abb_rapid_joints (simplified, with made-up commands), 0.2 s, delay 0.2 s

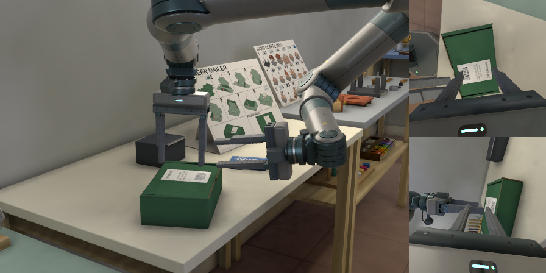R joints 48 12 -111 109 -40 -103 10, 548 42 915, 99 9 -12, -12 -3 -99, 46. L joints 86 20 -109 88 85 -69 -8, 639 73 899, 3 0 -100, 98 21 3, 88. Torso joints 804. Base. Camera 130 1098 1278, 38 -88 -27, -92 -39 -2
T_ROB_R: MoveAbsJ [47.7,11.9,-110.6,109.3,-40.2,-103.0,9.7], v10, fine, tool0;
T_ROB_R: g_MoveTo 46.4;
T_ROB_L: MoveAbsJ [86.1,19.8,-109.2,87.6,84.8,-68.7,-8.3], v10, fine, tool0;
T_ROB_L: g_MoveTo 87.9;
Set_torso [804.3];
Set_base [0.0,0.0,0.0];

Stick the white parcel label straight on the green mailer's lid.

T_ROB_R: MoveAbsJ [40.9,14.3,-103.9,117.8,-47.2,-103.7,-1.6], v200, fine, tool0;
T_ROB_R: g_MoveTo 60.0;
T_ROB_L: MoveAbsJ [90.9,28.5,-108.6,96.1,86.8,-71.1,-9.8], v200, fine, tool0;
